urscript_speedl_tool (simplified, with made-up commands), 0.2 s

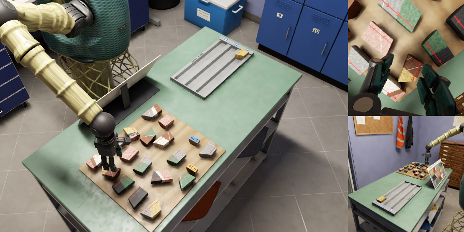R -245 1113 695, 0 100 1, -21 1 -98, 59. Base. Camera 1210, 0 77 64, 100 0 0

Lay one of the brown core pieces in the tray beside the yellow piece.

speedl(in_tool([-0.031, 0.063, 0.033, 0.01, 0.04, 0.08]), a=5)
rq_move(120)
set_base([0.000, 0.000, 0.00])
